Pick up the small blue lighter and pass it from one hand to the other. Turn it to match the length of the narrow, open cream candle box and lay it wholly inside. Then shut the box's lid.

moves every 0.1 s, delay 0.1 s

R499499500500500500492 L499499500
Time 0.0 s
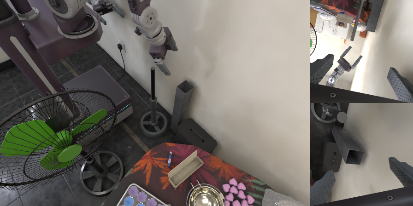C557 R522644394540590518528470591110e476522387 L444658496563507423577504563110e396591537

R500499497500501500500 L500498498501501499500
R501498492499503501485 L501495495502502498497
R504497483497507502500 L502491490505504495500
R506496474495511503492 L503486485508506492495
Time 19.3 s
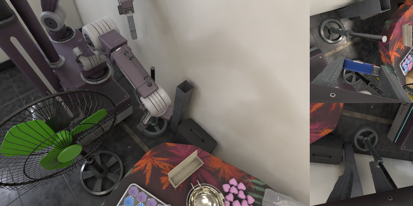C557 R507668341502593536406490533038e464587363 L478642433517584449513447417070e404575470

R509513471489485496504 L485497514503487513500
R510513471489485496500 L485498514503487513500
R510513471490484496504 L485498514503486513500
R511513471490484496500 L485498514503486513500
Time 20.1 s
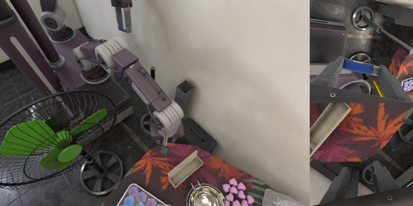C557 R515680316503599510401504488053e471599356 L465640444502592461562469428070e401574471

R512511471490485497503 L483497512503487513500
R512511471490485497500 L484498512504487513500
R512510470489484496504 L484498512504487512500
R512511470489484496500 L485498510504488511500
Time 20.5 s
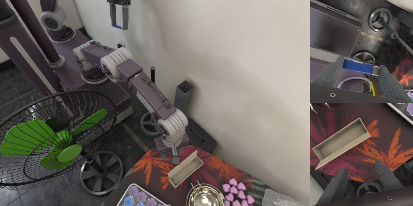C557 R521685303506600498407505464060e474606352 L458639449492593465580485442070e400574472

R512510472490485497503 L487497508503489510500
R511509475490487498500 L491498506502492507500
R510507479491489498500 L495499505502496505500
R507504485494492498500 L497499503501498502500
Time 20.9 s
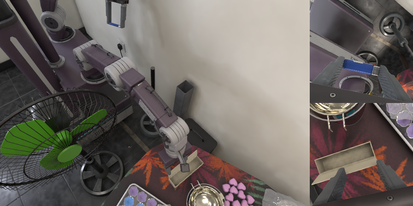C557 R525690292511598486416501445063e476613350 L454639452485593467589498454070e400574472

R504502490496495498500
hold
R500499499
hold
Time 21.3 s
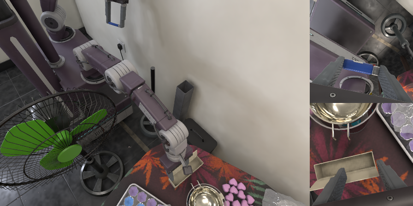C557 R527691289514597482420500440063e476616349 L453638452484593468589499455070e400574472

hold
hold
R499502500
R499507498500500500503
R499514497
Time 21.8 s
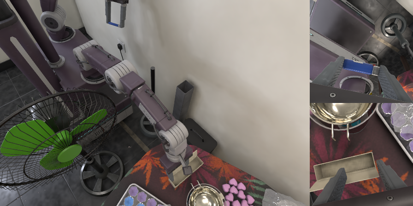C557 R527692288514597482420500440063e476616349 L453638452484593468589499454070e400574472

R499518496
R499520496
R500519497499499500503
R500518498
